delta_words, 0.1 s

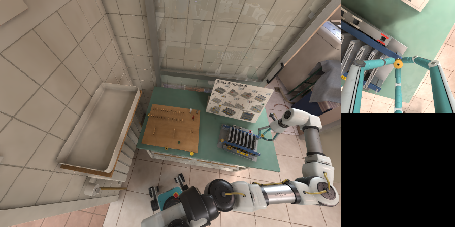R 671 906 335, 0 100 0, 94 0 -33, 19, tips 0 -16 199, 14 8 199, -14 8 199. Base. Camera 992, -1 86 50, 100 1 0

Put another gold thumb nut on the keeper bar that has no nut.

R left 1 down 5 away 2 ccw 1 close 15t500514495i480488491m519488492
